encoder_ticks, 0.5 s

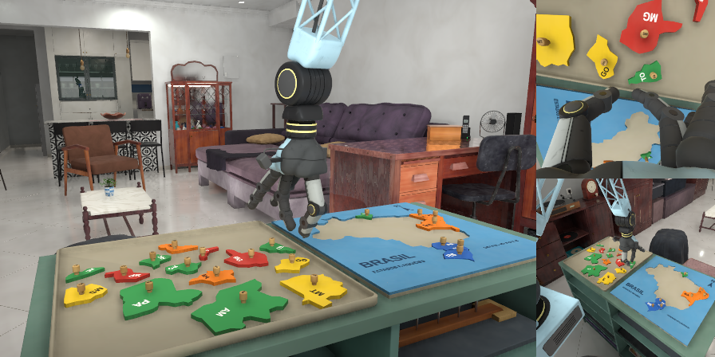R joints 5 41 0 113 0 23 3, 674 -49 75, 5 0 -100, 99 -13 5, 20, tips 0 -23 176, 30 125 157, 0 21 178, -30 123 159. Torso joints 540. Base. Camera 102 550 326, 73 -66 -19, -67 -74 -1
2103,2517,2052,3331,2043,2310,2087,20,0,-23,176,30,125,157,0,21,178,-30,123,159,540,0,0,2048

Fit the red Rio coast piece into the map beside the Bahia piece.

2033,2574,2088,3198,1997,2387,2040,20,0,-23,176,30,124,158,0,21,179,-30,125,156,540,0,0,2048
